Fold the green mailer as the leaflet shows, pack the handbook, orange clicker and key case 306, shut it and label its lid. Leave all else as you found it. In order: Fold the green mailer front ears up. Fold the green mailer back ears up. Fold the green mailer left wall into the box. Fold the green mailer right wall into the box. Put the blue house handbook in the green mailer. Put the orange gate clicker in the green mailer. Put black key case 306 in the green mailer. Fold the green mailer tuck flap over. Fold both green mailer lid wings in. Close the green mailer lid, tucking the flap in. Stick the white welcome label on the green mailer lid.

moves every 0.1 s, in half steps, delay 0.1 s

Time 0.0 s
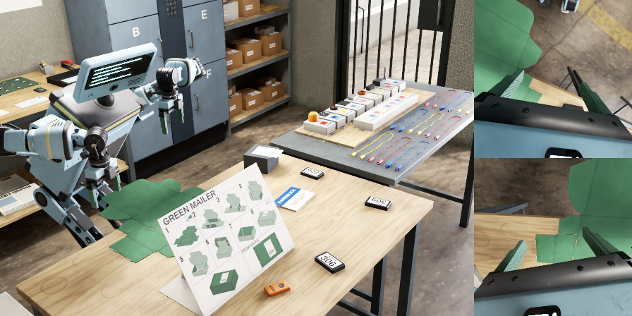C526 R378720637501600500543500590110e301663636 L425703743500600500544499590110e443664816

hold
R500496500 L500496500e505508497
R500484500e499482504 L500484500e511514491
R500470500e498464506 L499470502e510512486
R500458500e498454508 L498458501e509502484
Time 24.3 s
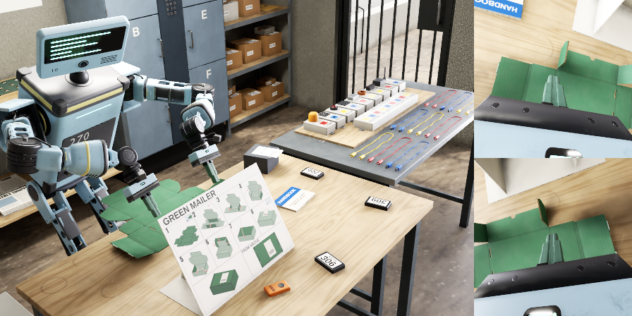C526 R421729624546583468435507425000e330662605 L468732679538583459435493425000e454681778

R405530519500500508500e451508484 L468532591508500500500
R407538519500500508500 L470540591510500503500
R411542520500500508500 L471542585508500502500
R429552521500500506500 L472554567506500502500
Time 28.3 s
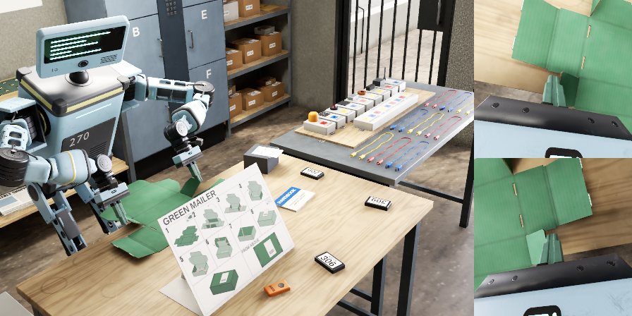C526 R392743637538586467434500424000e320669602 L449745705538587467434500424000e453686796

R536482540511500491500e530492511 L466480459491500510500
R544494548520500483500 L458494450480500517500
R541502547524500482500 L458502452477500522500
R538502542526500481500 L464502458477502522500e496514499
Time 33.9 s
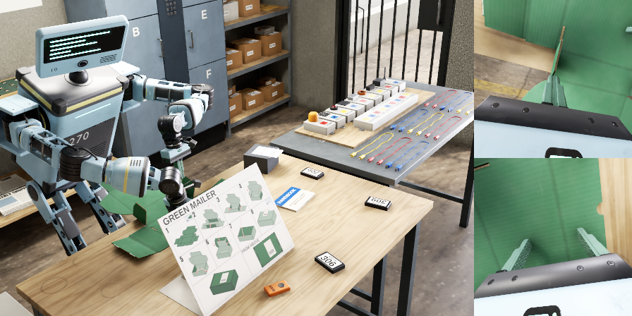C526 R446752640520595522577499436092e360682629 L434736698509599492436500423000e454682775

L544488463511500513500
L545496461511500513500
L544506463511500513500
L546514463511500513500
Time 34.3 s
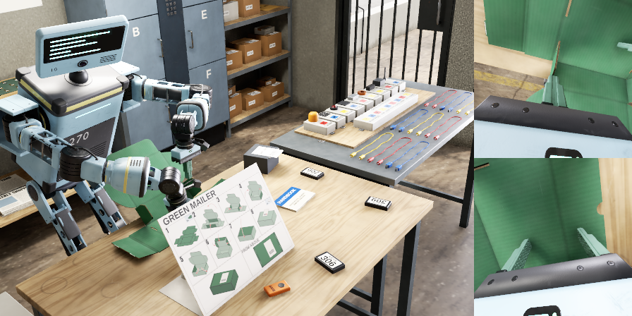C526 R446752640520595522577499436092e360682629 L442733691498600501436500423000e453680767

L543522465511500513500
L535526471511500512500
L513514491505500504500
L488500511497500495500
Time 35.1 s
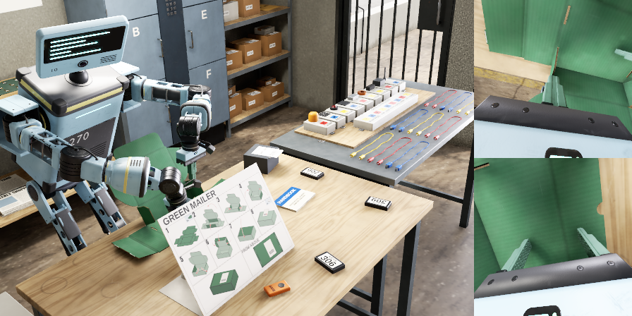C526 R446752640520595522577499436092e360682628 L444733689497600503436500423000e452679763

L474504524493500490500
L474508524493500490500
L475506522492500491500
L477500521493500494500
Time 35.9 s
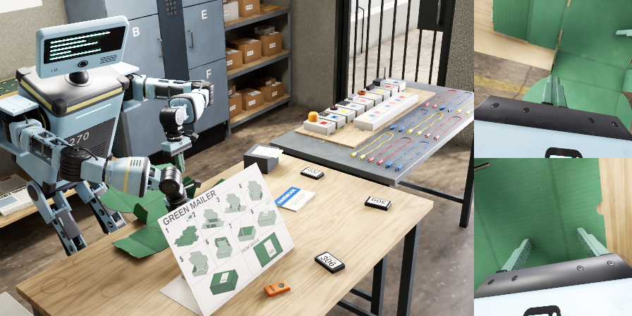C526 R446752640520595522577499436092e360682628 L434728698508599493436499423000e455677774

hold
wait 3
L501504496
hold
L503504497
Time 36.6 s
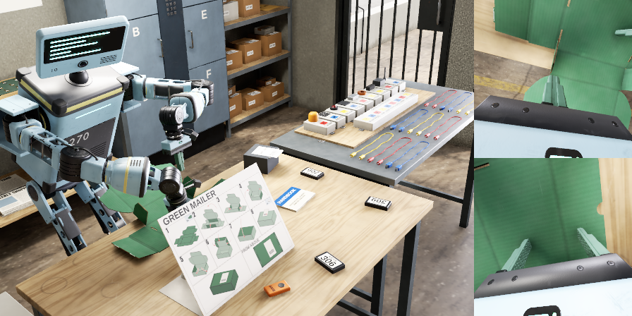C526 R446752640520595522577499436092e360682628 L434728698507600493436500423000e455677774

hold
hold
R496490499498494501500 L515472515499500498500
R497454495494488500489 L527446531497500495500
R502430486485470494500 L539448551493502494500
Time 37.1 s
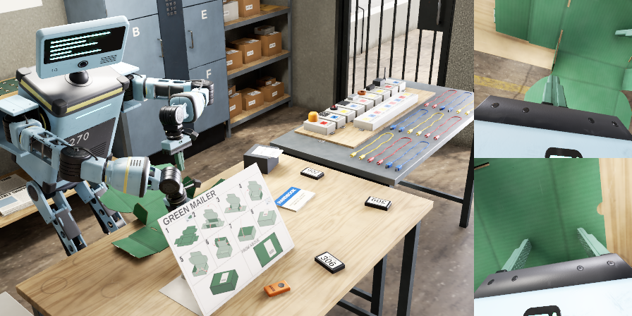C526 R446751640518596522578500437092e360682628 L435726699508599493436500423000e455676776

R500434479475450493477 L547466568494502492500
R501446473469440491500 L554474574494502492500
R503454470467438491490e495458494 L551478569494502492500e491484591
R501462467467436493500e493462494 L530488542495500494500
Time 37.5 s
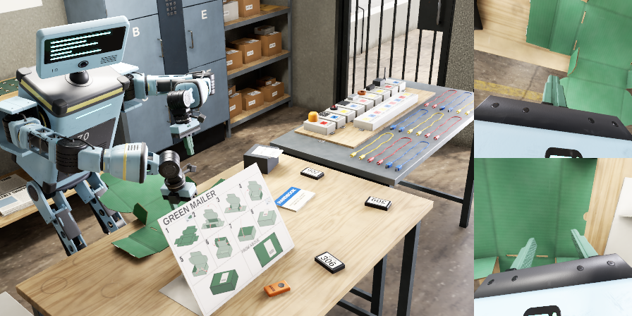C526 R446737636518598511593486466069e359672626 L445717712513598488435500424000e455672793

R499464468467436493492e490464491 L509496513
R493476467466438494500e485472485
R490482464465438498494e482478484
R484496462466436503500
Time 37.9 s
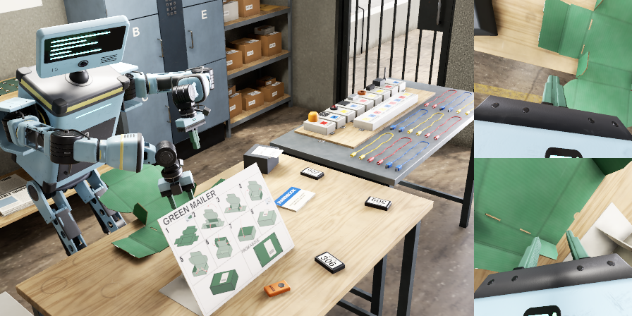C526 R446729629523597495596478518051e357664623 L449715717516598486435500424000e454670800

R481502459465438505495
R477512458463438506500
R478514460465442505500
R484510475480466505500
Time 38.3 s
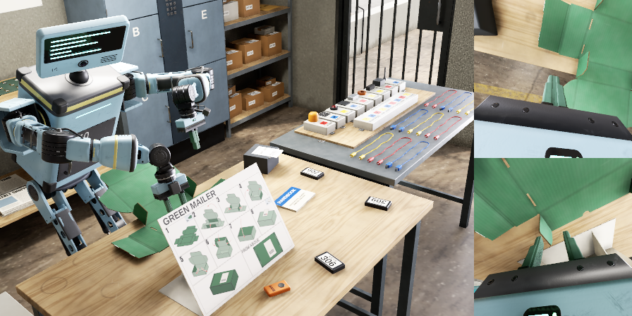C526 R442729620526594480576492564040e352662619 L449715717516598486435500424000e454670800

R494504492493488502500
hold
hold
hold
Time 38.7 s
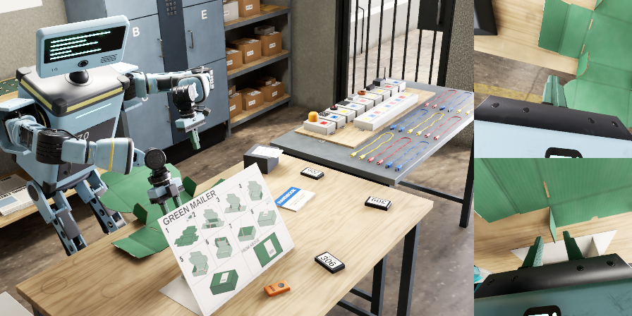C526 R440731617529593476565500576040e350662617 L449715717516598486435500424000e454670800

hold
L499500502
L498500501
hold
hold
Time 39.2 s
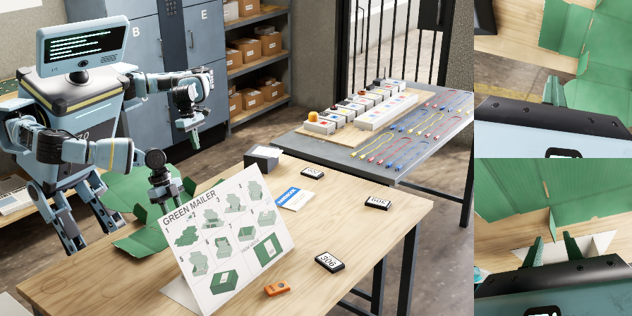C526 R440731617528593476565500576040e350662617 L449715717516598486435500424000e454670800

hold
R509522492500500500496
R515542485500500500492
R517550486
R515544485500500500494
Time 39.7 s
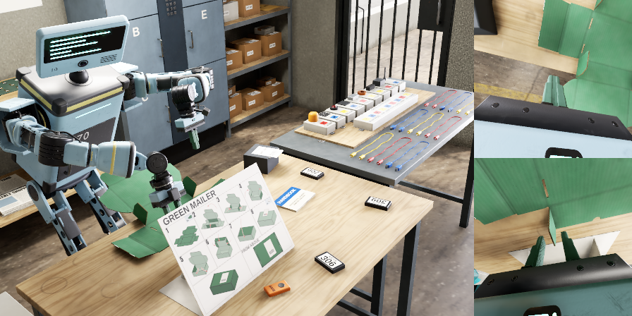C526 R441735616528593476565500576032e352665619 L449715718516598486435500424000e454670800

R512540489
R509534490498500499487
R509520496
R504508501500500500487
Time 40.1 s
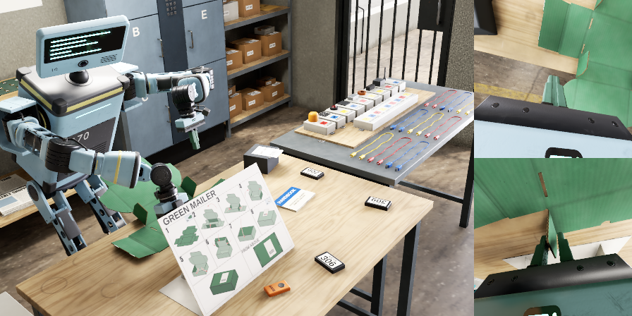C526 R444744613528593476565500576013e355671621 L449715717516598486435500424000e454670800

R501500502
R501500502
hold
hold
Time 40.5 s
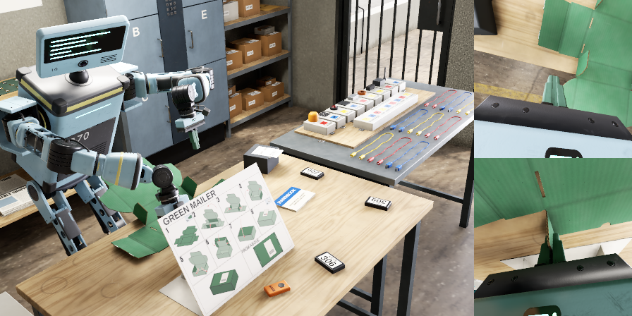C526 R445745613528593476565500576002e355672622 L449715717516598486435500424000e454670800

hold
R489496501500508500500
R477494500500516500500
R469496499500518500500
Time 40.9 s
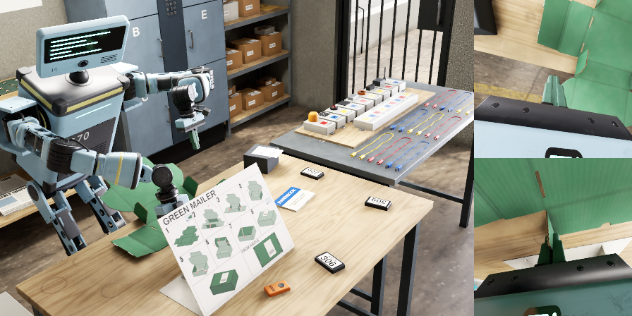C526 R444744614528593474568500573002e355671622 L449715717516598486435500424000e454670800

R465500500500518500500
R458500500500522500500
R454500501500524500500
R444502505500526500500e474480480
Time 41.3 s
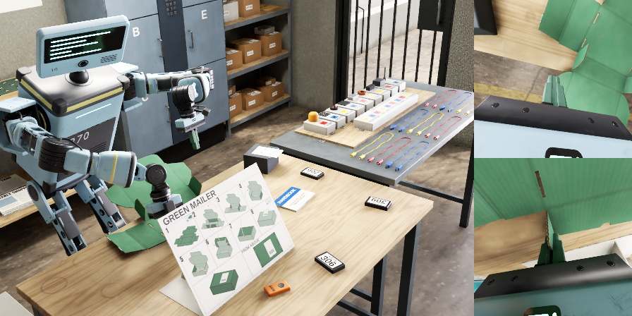C526 R435744614524592470579500562002e351668618 L449715717516598486435500424000e454670800

R434502506499528502500
R423500509499532502500
R413500512502536501500
R403500518502540501500
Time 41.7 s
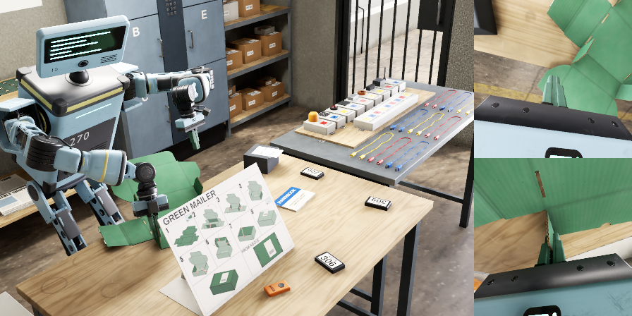C526 R420744615516592466591500542002e344664613 L449715717516598486435500424000e454670800

R393500523499544502500
R387500530499548502500
R383500537499552502500e461488483
R386500548499556502500
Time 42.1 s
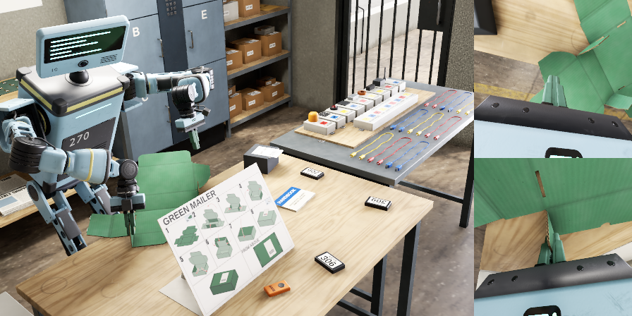C526 R396744621504593462600499509002e334662607 L449715717516598486435500424000e454670800

R394500559499558502500
R413500571501560502500
R434500579500562500500
R454500589500564500500e537512515
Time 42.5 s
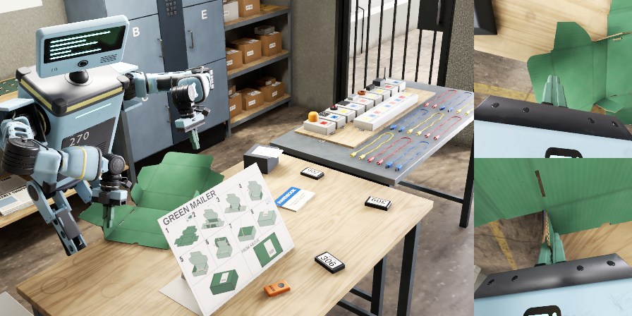C526 R375744634487593465594499465002e329662605 L449715717516598486435500424000e454670800

R469500595499564502500
R478500598499566502500
R484500599500566500500
R493500596500564500500 L500500500
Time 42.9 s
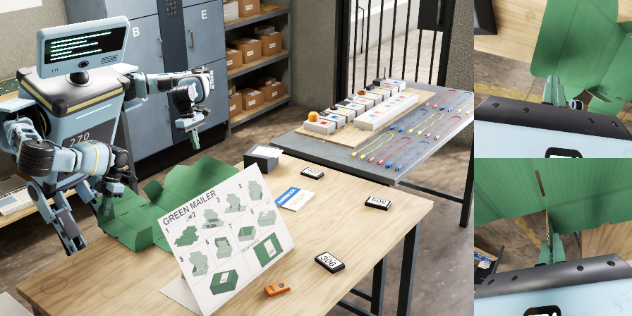C526 R368744654472593475565499424002e338666609 L449715717516598486435500424000e454671800

R505500591500562500500
R517502584501562498500e541516531
R528502575501560498500
R541500566500556500500
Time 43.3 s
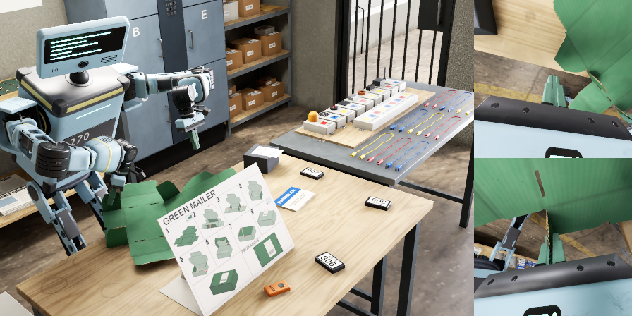C526 R370744674464593491523499403002e348671615 L449715718516598486435500424000e454670800

R550500558500552500500 L500500500
R553500548500548500500
R553502540501546498500
R553502532501542498500
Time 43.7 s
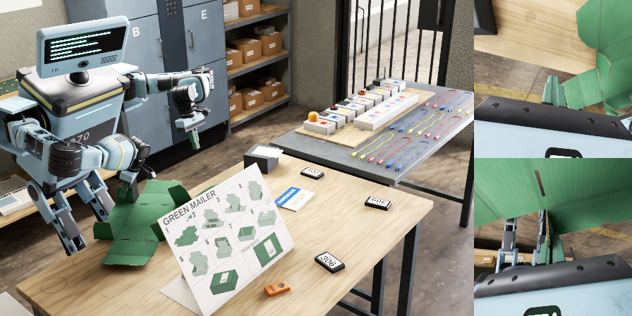C526 R380744686462592506484500401002e355674622 L449715718516598486435500424000e454670800

R551500527501538498500
R546500520498534499500
R542500514498530499500
R538502511500526500500
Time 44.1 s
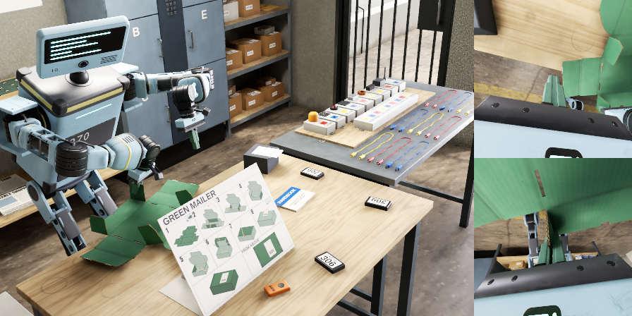C526 R391744691466593516457500410002e359676626 L449715718516598486435500424000e454670800

R535500508501524498500
R531500507501522498500
R528500504500520500500
R526500503500518500500
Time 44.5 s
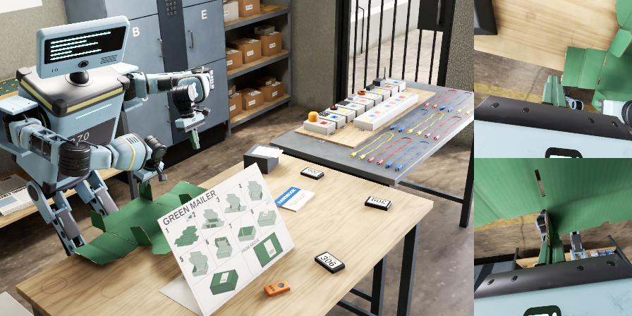C526 R398744693470593522442500419002e361677628 L449715718516598486435500424000e454670800

R522500502500516500500
R515502500
hold
R500500500
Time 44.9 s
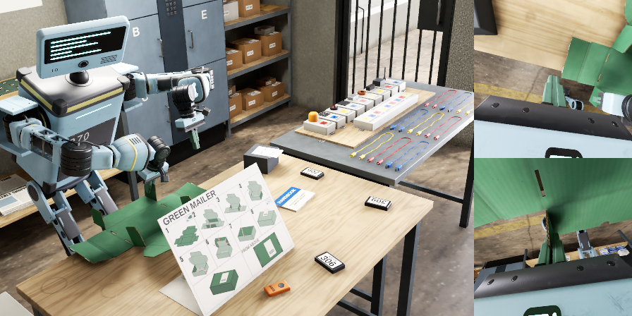C526 R402744693471593525434500424002e362678629 L449715718516598486435500424000e454670800

hold
R501500498
R505500489500502500500
R510500478
R516502473
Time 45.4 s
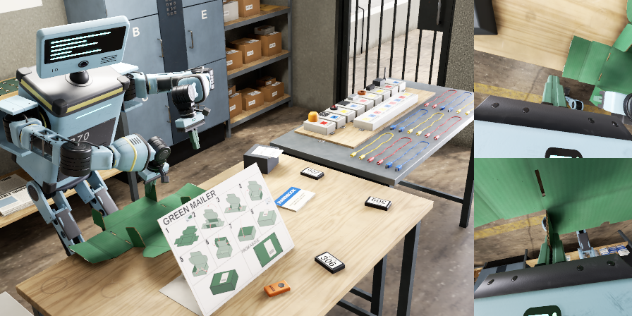C526 R403744692472593525434500425002e361678629 L449715718516598486435500424000e454670800

R519502476
R521502479
R520504481
R512502489
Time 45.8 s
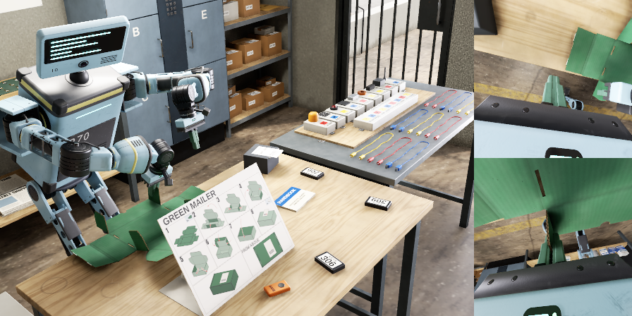C526 R407745687472593525434500425002e361678628 L449715718516598486435500424000e454670800

hold
hold
R500500500500500500518
hold
hold
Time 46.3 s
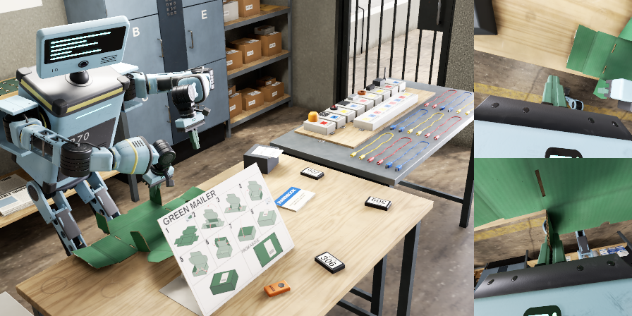C526 R408745686472593525434500425003e361678629 L449715718516598486435500424000e454670800

hold
R502494499500500500512
R513460489
R523424479501500498516
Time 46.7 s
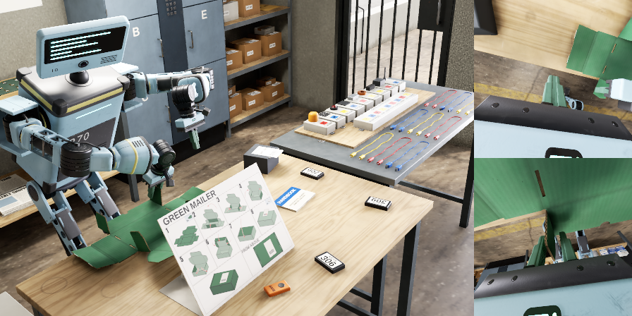C526 R409744686472593525434500425032e361678629 L449715718516598486435500424000e454670800

R521408477501498498500
R510416472501490496514e494448492 L492502498
R488446449503470484500 L459514482
R468480424506448473509 L423524463499502498500
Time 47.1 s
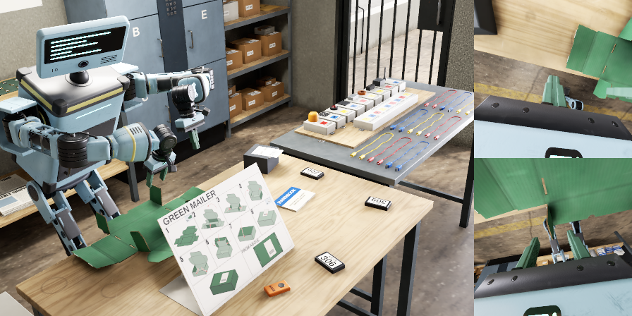C526 R412727681473593524436501423060e361668628 L448715717516598486435500424000e454670800

R455502410507438467500 L405530454
R454510408507436467509 L404530456499502498500
R455514412507434467500 L406530458e500514413
R458514415506434466508 L406530458499500498500e494514405
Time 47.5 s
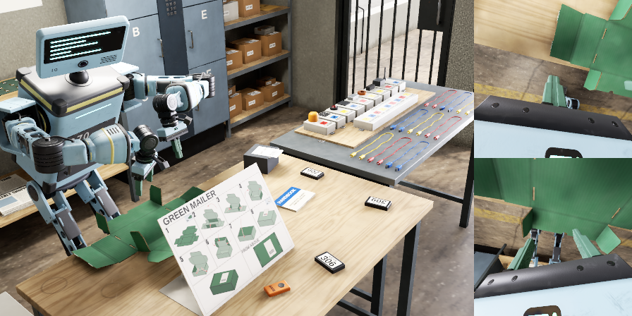C526 R404725662486597519477516404078e345667613 L430721709517597485434500425000e455674785

R464520417506434466500 L404528456499500498500e488518399
R474528424504434466504 L404532456498502499500e479524398
R496546443499434466500 L414542459498502499500
R517562461497434468500 L429552463499502498500
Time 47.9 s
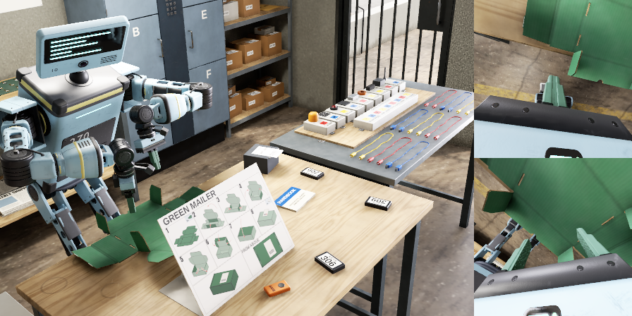C526 R396730644502598520530518406090e324672603 L409728699518597484433500425000e453678763

R534580476494438469500e493538502 L461568476
R538586484491446473500 L491576487
R525570493494468484500 L504552495
R509552498498488493500
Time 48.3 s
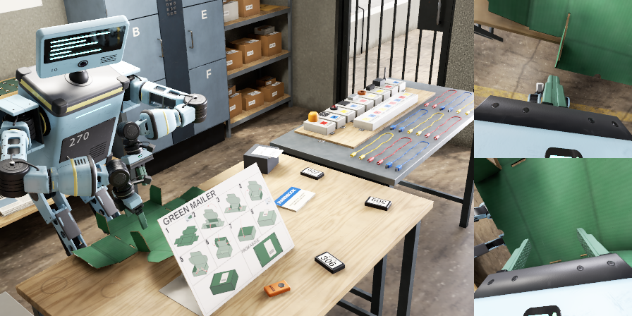C526 R403745638516597519571503430090e321680603 L399741694519597483433501426000e447687753

R502534501 L500500500498500499500
R499526502
R498526501501502502503
hold
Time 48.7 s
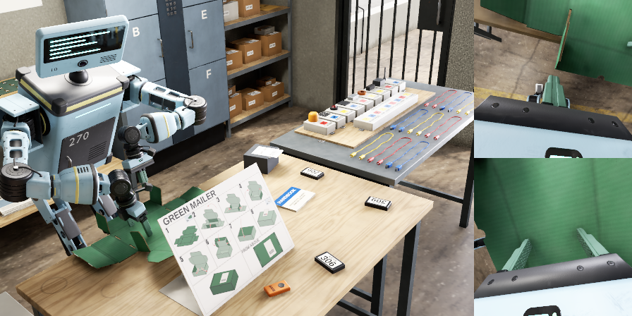C526 R404751637519596519575499433090e322683603 L399744694520596482433500426000e447688753

hold
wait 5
L505500497
hold
L503500497
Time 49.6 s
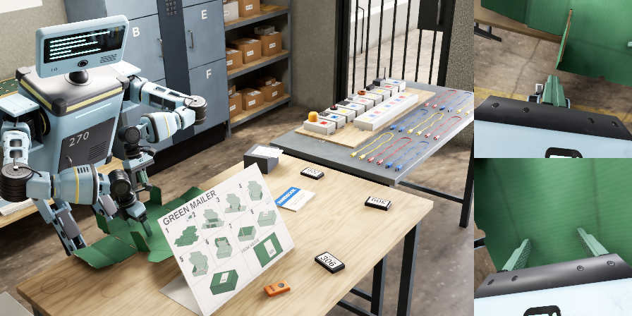C526 R404752637518596519575499433090e322683603 L399744694519596482433500426000e447688753

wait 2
L510502488
L519500476
L525484472499500498500
L530466469495500496500
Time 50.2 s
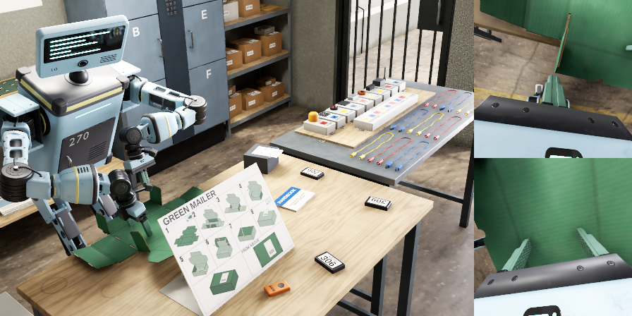C526 R404752637518596519575499433090e322683603 L401744691519596482433500426000e447688753

L537462465493500494500
R497526503 L545468461494500492500
L548478458494500492500
L550488456493500494500e501484496
